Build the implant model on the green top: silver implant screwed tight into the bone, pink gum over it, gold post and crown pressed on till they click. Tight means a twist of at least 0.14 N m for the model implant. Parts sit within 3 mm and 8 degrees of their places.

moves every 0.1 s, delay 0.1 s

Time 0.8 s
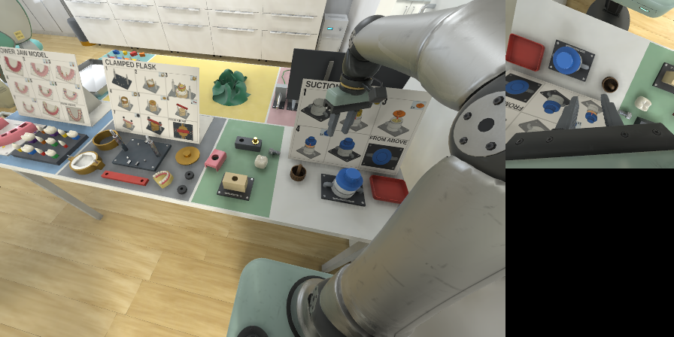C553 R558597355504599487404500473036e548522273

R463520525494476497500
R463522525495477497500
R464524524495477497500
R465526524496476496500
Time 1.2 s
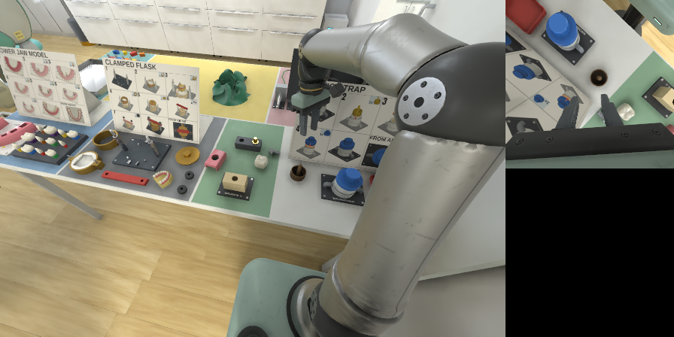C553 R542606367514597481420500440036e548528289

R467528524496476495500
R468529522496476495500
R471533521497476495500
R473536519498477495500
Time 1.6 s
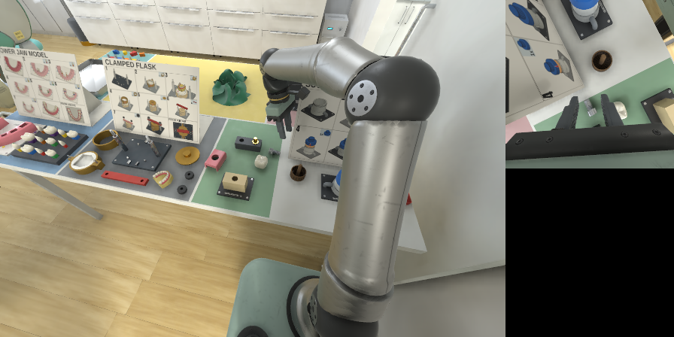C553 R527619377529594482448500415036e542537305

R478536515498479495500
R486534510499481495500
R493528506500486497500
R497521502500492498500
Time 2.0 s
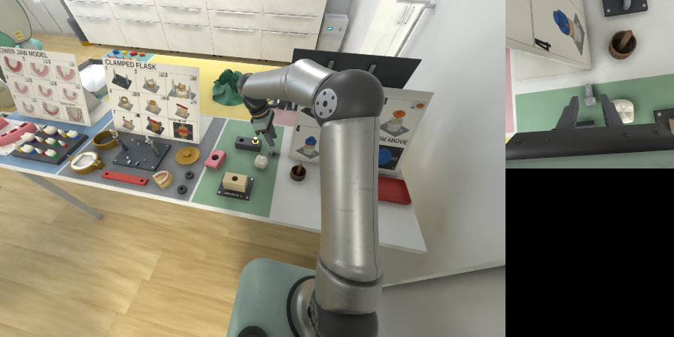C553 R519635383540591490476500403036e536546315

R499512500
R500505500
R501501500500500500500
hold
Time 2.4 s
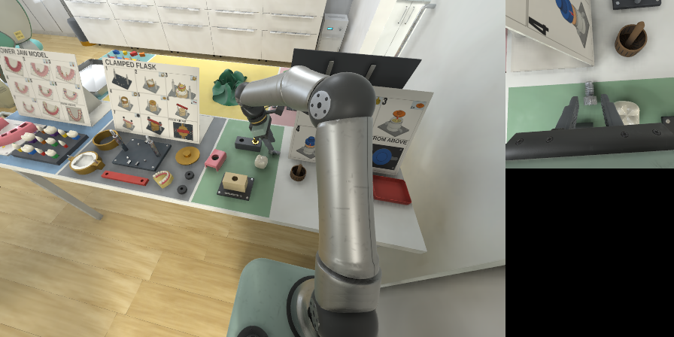C553 R518640384542591492481500402036e534548317

hold
R500505500
R501513500
R501518500
R500520500
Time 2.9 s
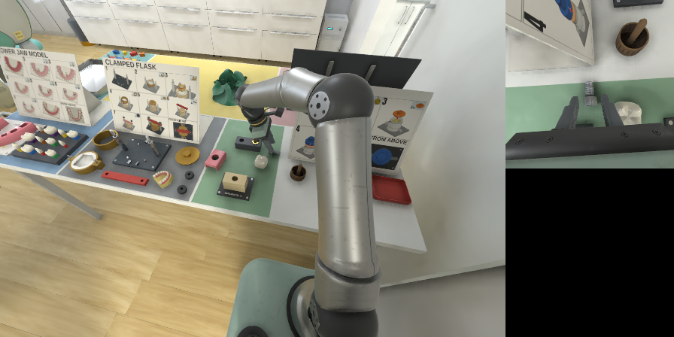C553 R518642383542591492481500402036e534548318

R500517500
R500512500
R500506500
hold
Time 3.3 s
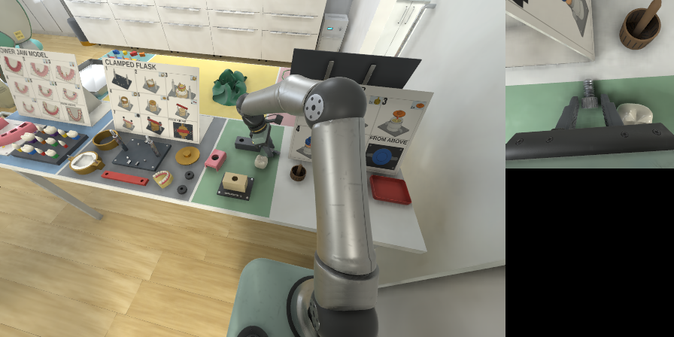C553 R519650383542591492481500402036e534551321

hold
R500500500500500501476
hold
R500500500500500500500
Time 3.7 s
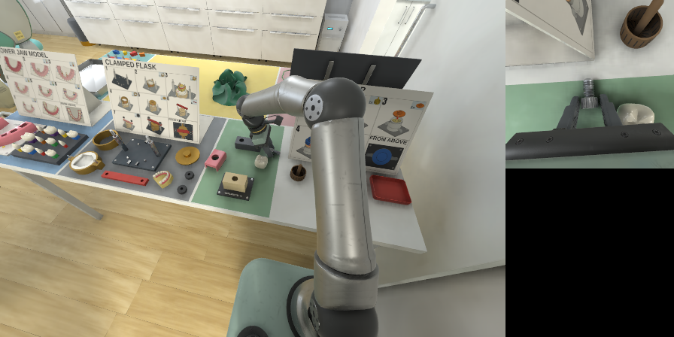C553 R519650384541591492481500402026e534551321

hold
hold
hold
R499488500501495504500
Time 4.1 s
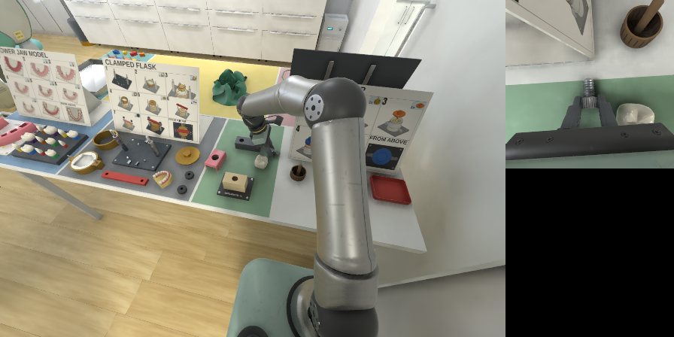C553 R518650384541591492481500402026e534551321

R498475498501489509500e518480483
R495469494501482515500e527474475
R490470491500476519500e531474470
R486471485498474521500
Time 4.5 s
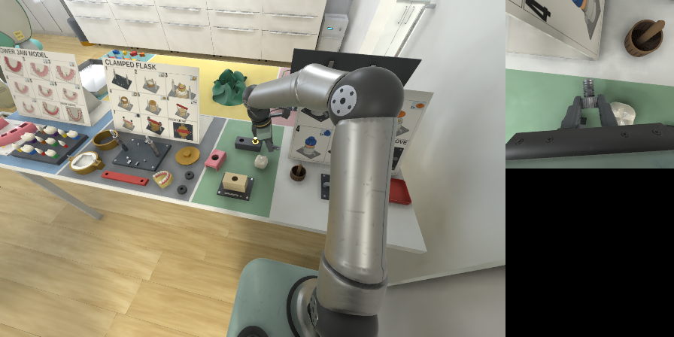C553 R517640382526597500502500400026e541544314

R482474481495474522500
R480478478493474522500
R479481477491473521500
R478485475489473519500
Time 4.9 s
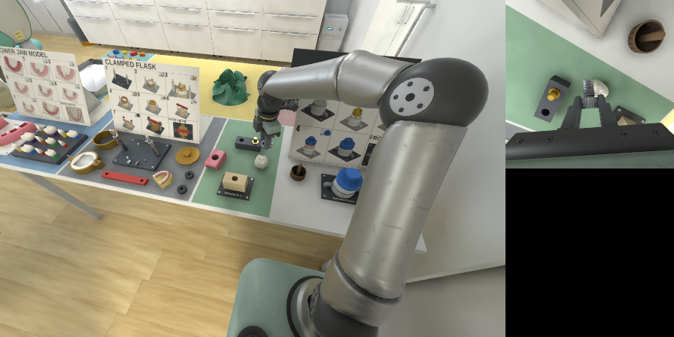C553 R509629373494600497542500409026e554536303

R477487473487473518500
R477488472484474517500
R477490472482474516500
R476493471481473514500
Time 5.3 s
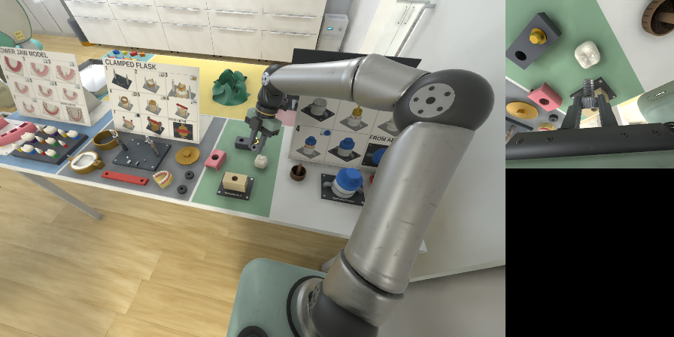C553 R499623361474592470575500434026e563541307

R477494471481473512500
R478496471480473509500
R479499471479474507500
R480505474479475505500
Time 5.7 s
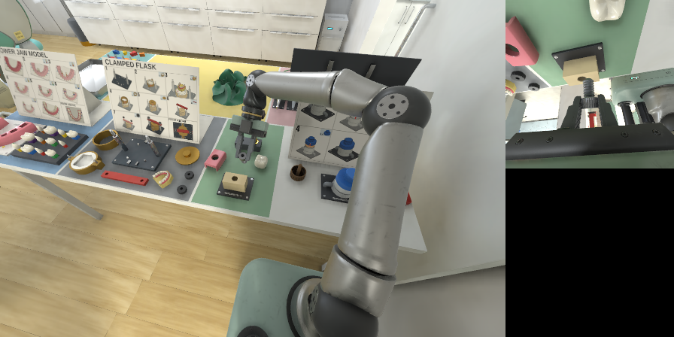C553 R489620348480573435596500471026e562555321

R484510478481478503500
R490514487488486501500
R497515496495494500500
R500509499
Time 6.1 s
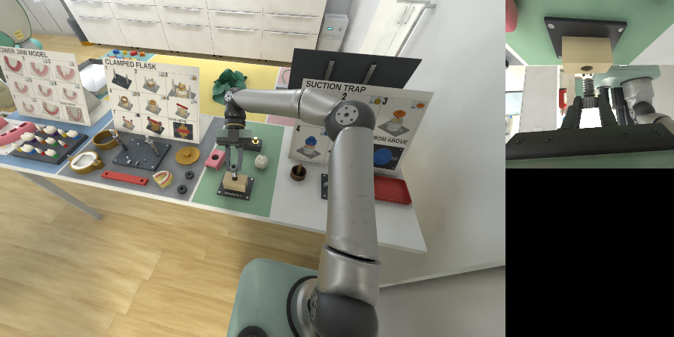C553 R483625341498556417600500498026e552570333

hold
R500500500
hold
hold
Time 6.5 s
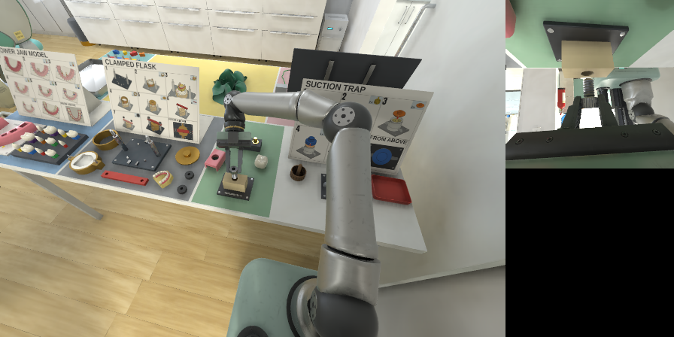C553 R483627341498555417600500498026e551571334

hold
R500503500
R500506500501500500500
R500509500
R500511500
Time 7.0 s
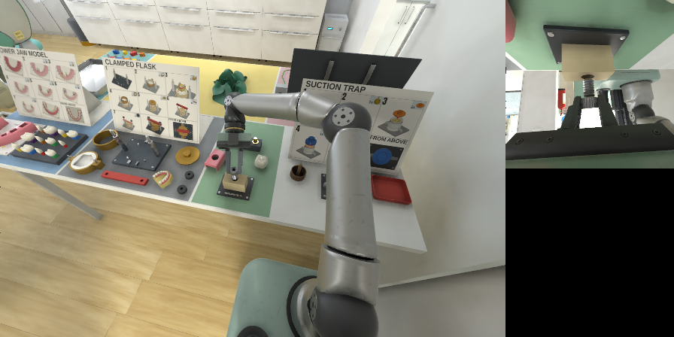C553 R483628341498556417600500498026e551572334

R500511500
R500510500
R500508500
R500505500
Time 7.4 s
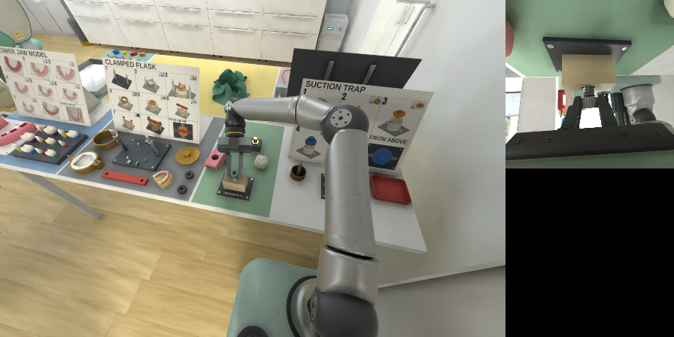C553 R483633341498556417600500498026e551574335

hold
hold
R500501499500500500516
hold
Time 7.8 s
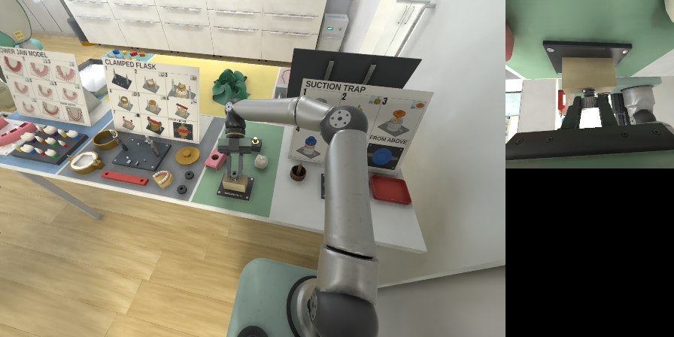C553 R483634341498556417600500498026e551575335

hold
hold
R500499501505502500500
R500500501514505499500
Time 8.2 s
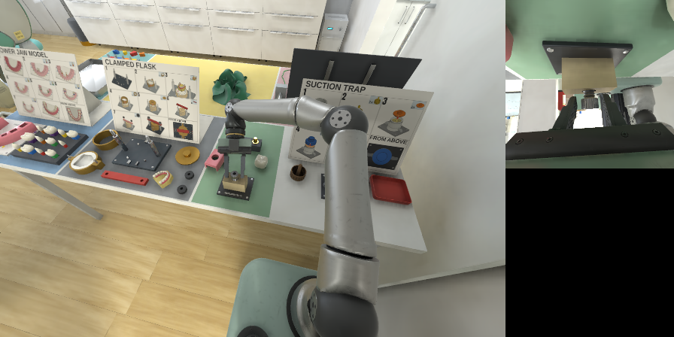C553 R483634340498557418600500497042e552575335

R500500500522508498500
R500500501525510498500
R500500502527511497500
R500500503527511495500
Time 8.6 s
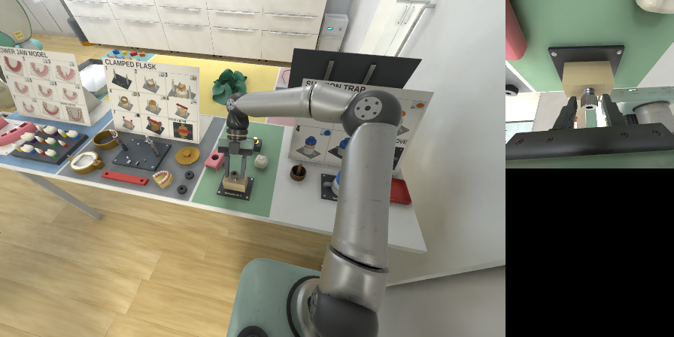C553 R483634341491581442599500484042e556560326

R500499502527511494500
R500499502527511493500
R500499502525510492500
R500499502522509492500
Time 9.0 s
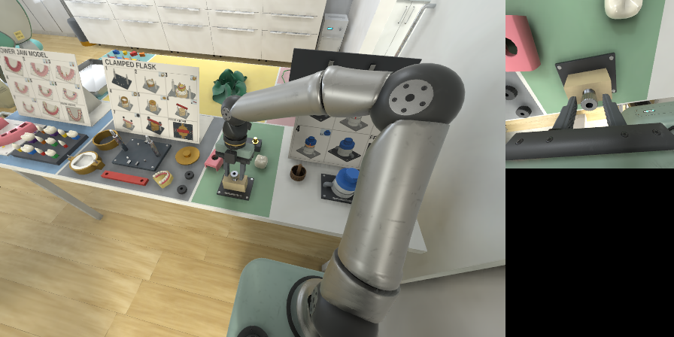C553 R483634342494598481595500468042e554540308

R500499501516507494500
hold
hold
R501500501500500500500
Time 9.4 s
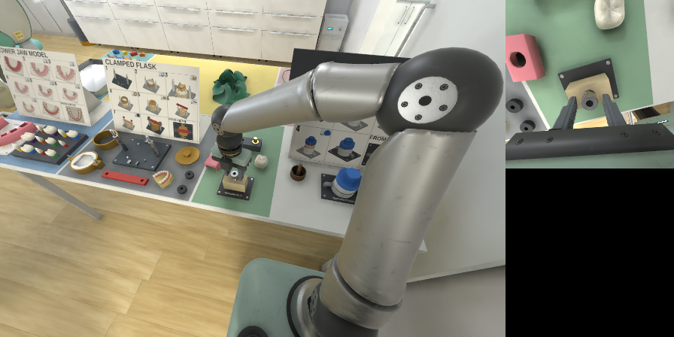C553 R483634342500600500592500460042e547531296

hold
R500499500500500500471
hold
R500500500
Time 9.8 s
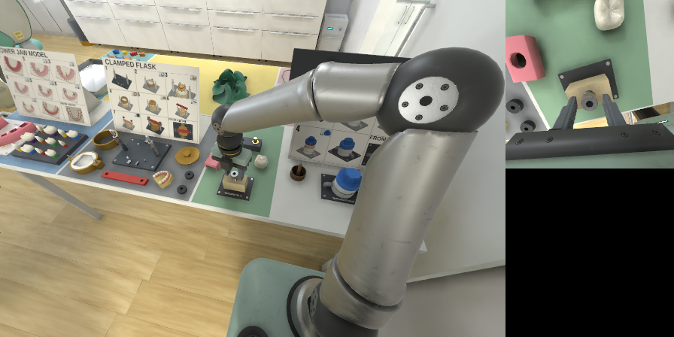C553 R483634342500600500592500460042e547531296

hold
hold
hold
R500500500500512500500
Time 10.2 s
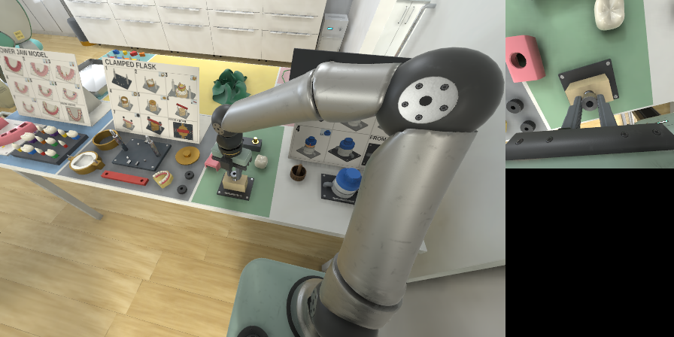C553 R483634342500600500592500460024e547531296

R500501500500535499500
R500501500500550499500
R501501500500553500500
R501501500500553499500
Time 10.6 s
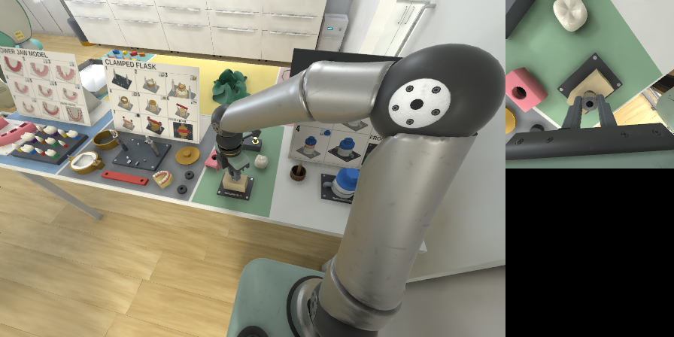C553 R483634343500600500556500417024e543529293

R501501500500554499500
R501501500500554500500
R501501500500554500500
R501501500500554499500
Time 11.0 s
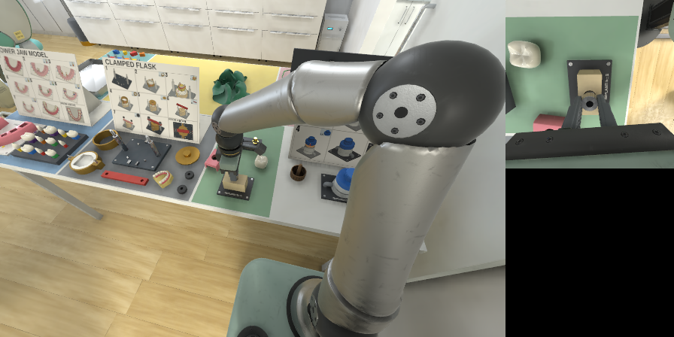C553 R483634343500600500476500403024e537527289

R501501500499554500500
R501501500500554500500
R501501500500554500500
R500501500499554500500
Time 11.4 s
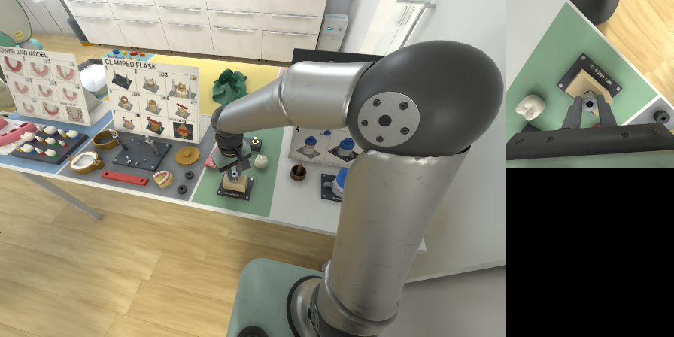C553 R483634343500600500412500453024e533526286

R500501500500554500500e496499498
R500501500500554500500
R500501500500554500500
R500501500500554500500
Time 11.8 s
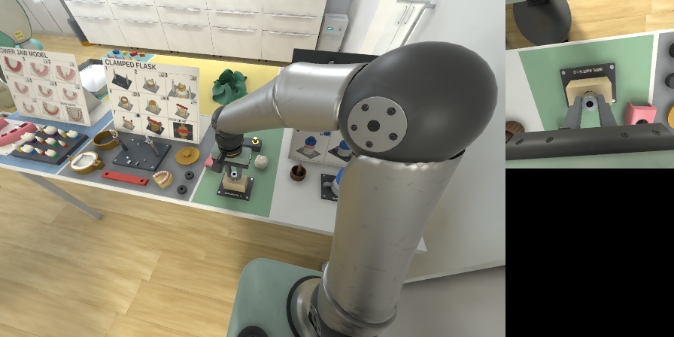C553 R483635343500600500406500534024e530526284

R500501500500553500500
R500501500500553500500
R500501500500554500500
R500501500500554500500
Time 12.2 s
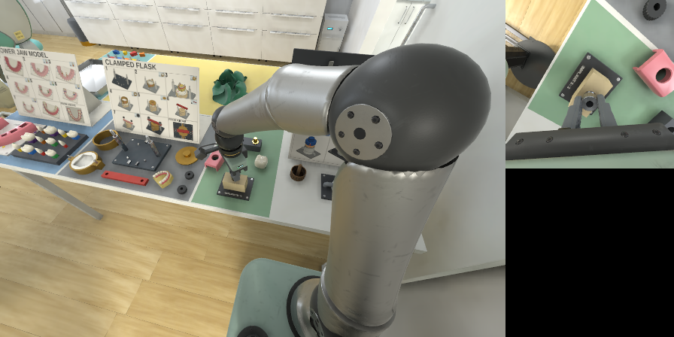C553 R483635343500600500462500592024e527525282

R500501500500554500500
R500501500500554500500
R500501500500554500500
R500501500500542500500
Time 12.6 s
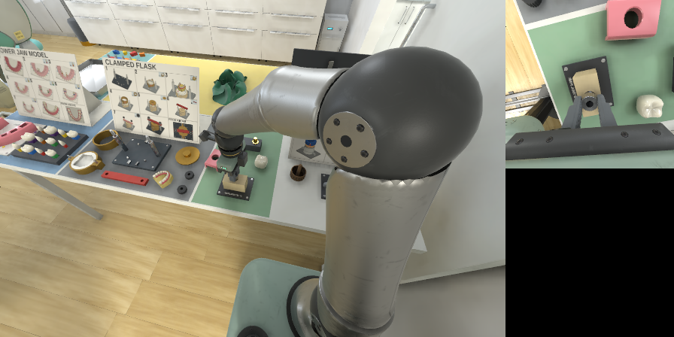C553 R483635343500600500543500590024e525525280

R500501500500520500500
hold
hold
R500501500500499500512
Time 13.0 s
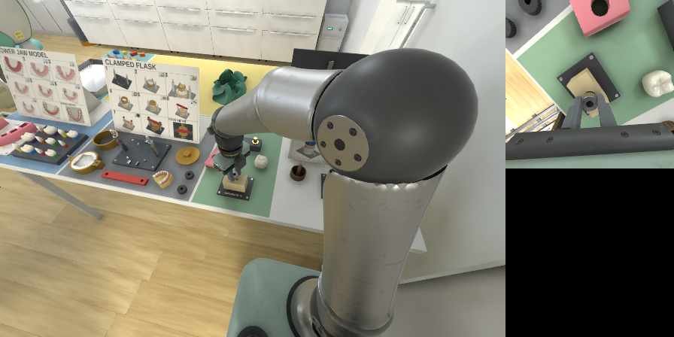C553 R483635342500600500567500574024e523525280

hold
R500500500500496500500
R500500500500476500500
R500500500500455500500
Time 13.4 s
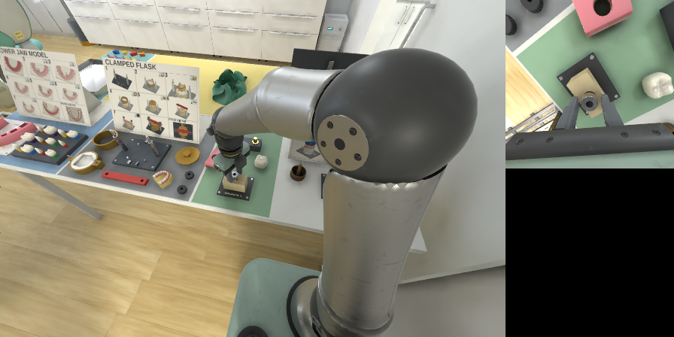C553 R483635342500600500560500580036e523525280

R500500501500447500500
R500500500500445500500
R500500500500444500500
R500500500500445500500
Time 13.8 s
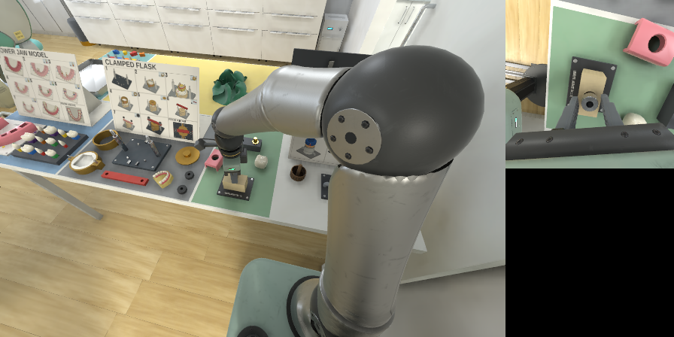C553 R483635342500600500483500599036e526525281

R500500500500445500500
R500500500500445500500
R500500500499445500500
R500500500499444500500e509502508
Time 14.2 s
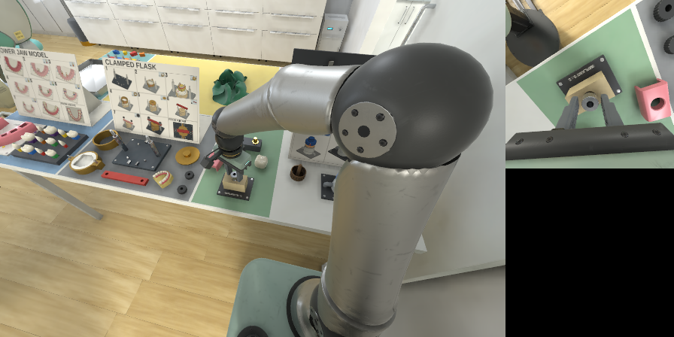C553 R483635342500600500414500552036e528526283

R500500500500445500500
R500500500500445500500
R499500500500445500500
R500500500500445500500
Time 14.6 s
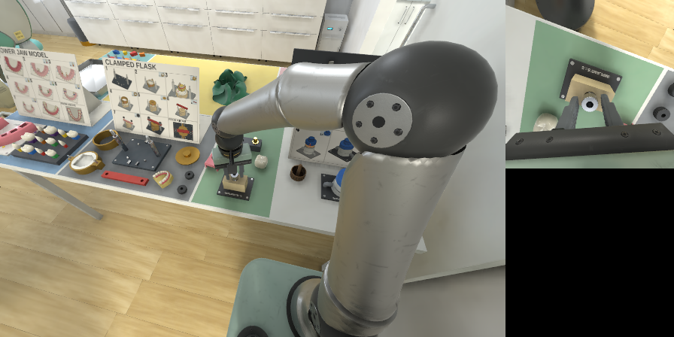C553 R483635342500600500405500469036e532526286

R500500500500445500500
R500500500500445500500
R500500500500445500500
R500500500500445500500e512504510
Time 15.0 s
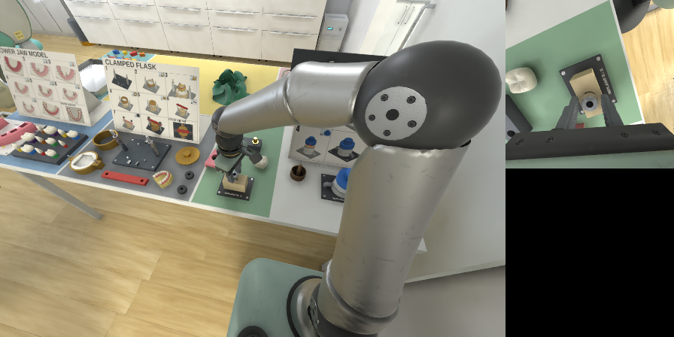C553 R483635342500600500461500408036e535527288

R500500500500445500500
R501501500500445500500
R500500500500445500500
R500500500500449500476
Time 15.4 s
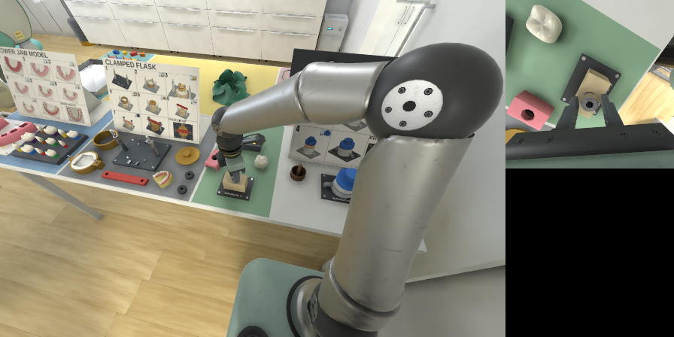C553 R483635342500600500544500410036e541529292

R500500500500468500500
hold
hold
R500500500500504500500
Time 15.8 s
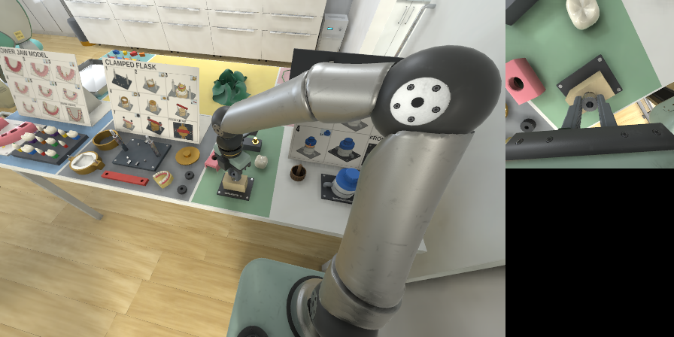C553 R483635343500600500575500434024e544530295

R500501500500524500500
R500501500500545500500
R500501500500553500500
R500501500500555500500
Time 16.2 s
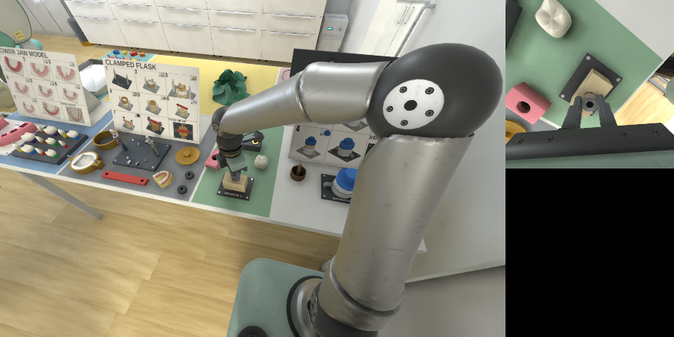C553 R483635343500600500537500407024e541529293

R500501500500556500500
R500501500500555500500
R500501500500555500500
R500501500500555500500
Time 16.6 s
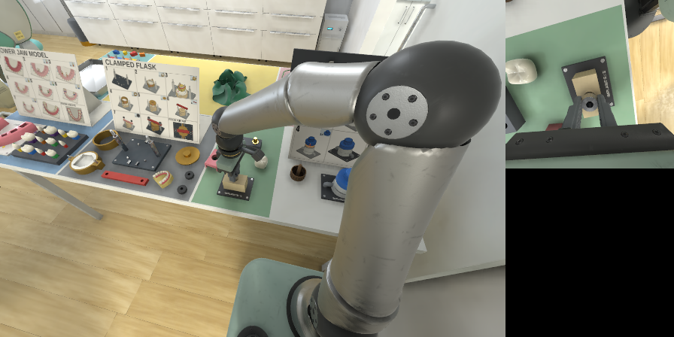C553 R483635342500600500454500411024e536527289

R500501500500555500500
R500501500500556500500
R500501500500556500500
R500501500500555500500
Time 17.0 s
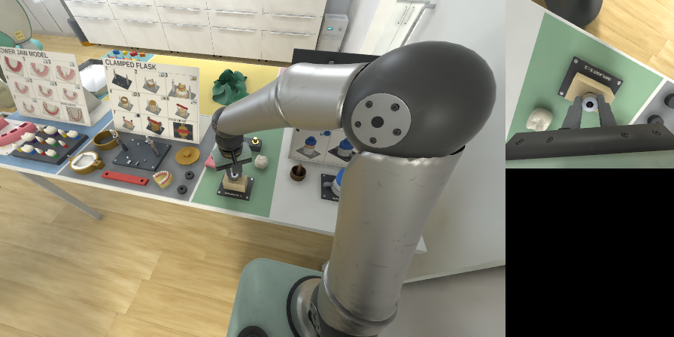C553 R483635342500600500403500477024e532526286

R500501500500555500500
R500501500500555500500
R500501500500555500500
R500501500500555500500
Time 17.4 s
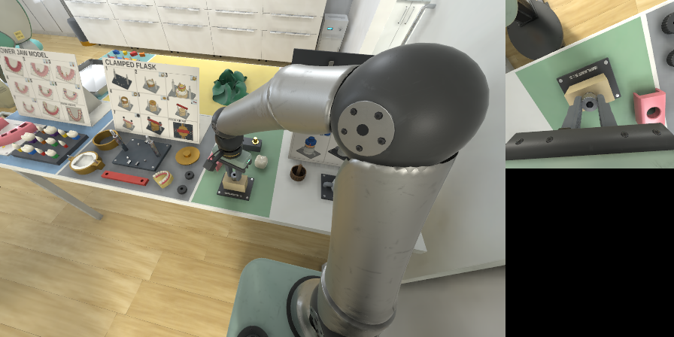C553 R483635342500600500419500558024e528526283

R501501500500555500500
R501501500500556500500e497500498
R501501500500555500500
R501501500500555500500
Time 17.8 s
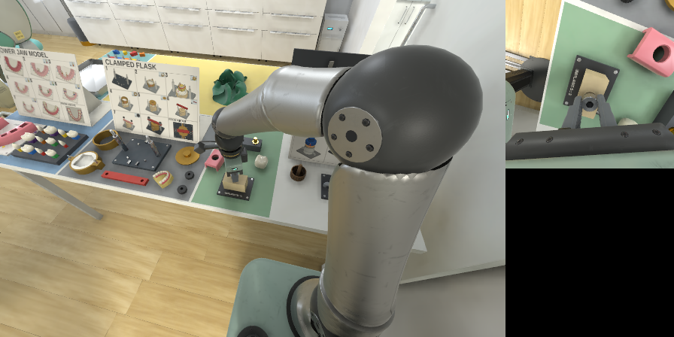C553 R483636342500600500491500600024e526525282

R501501500500555500500
R501501500500552500500
R501501500500532500500
hold
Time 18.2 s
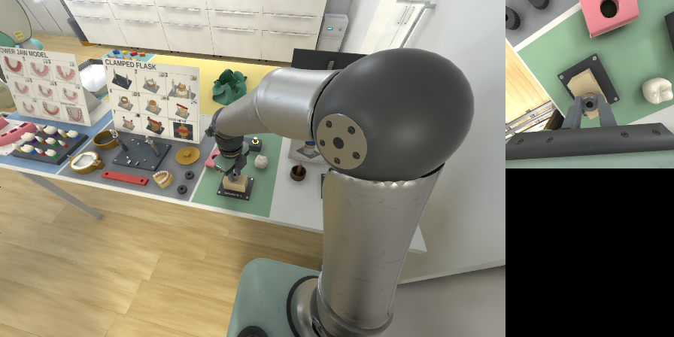C553 R483636343500600500564500577024e523525280

R501501500500501500500
hold
R501501500500500500512
hold
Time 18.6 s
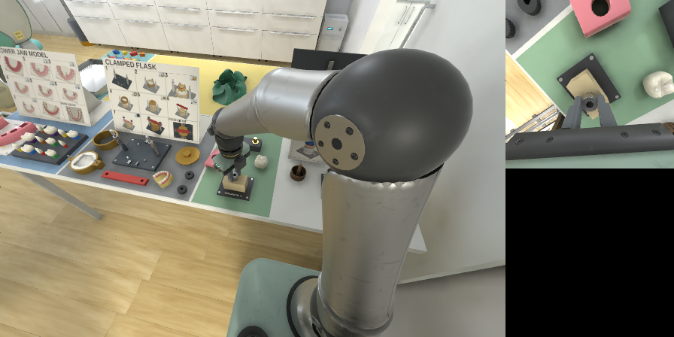C553 R483636343500600500567500574029e523525280

R500500500500495500500
R499500500500475500500
R499500500500455500500
R500500500500447500500
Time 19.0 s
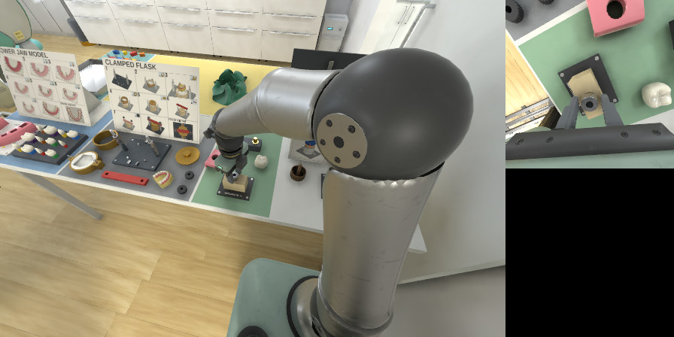C553 R483636343500600500545500589036e524526281

R500500500500445500500
R500500500500444500500
R500500500500444500500
R500500500500445500500
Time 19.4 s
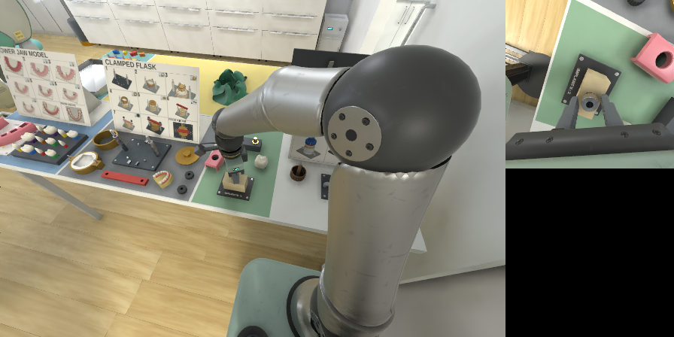C553 R483636343500600500462500593036e526526282

R500500500500445500500
R500500500500445500500
R500500500499445500500
R500500500499445500500
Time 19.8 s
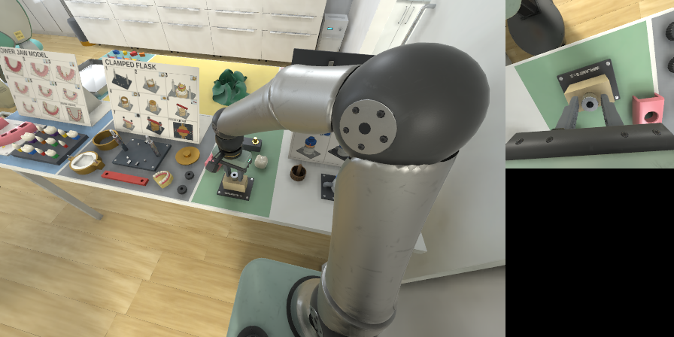C553 R483636342500600500405500532036e529526284

R500500500500445500500e510502507
R500500500500445500500
R500500500500445500500
R500500500500445500500
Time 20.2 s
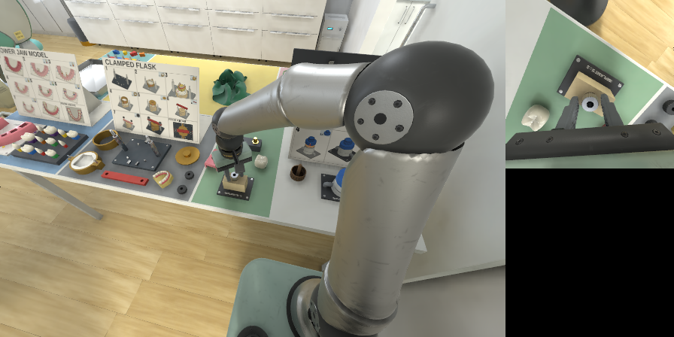C553 R483636343500600500414500450036e533527287

R501500500500445500500
R500500500500445500500
R499500500500445500500
R500500500500445500500
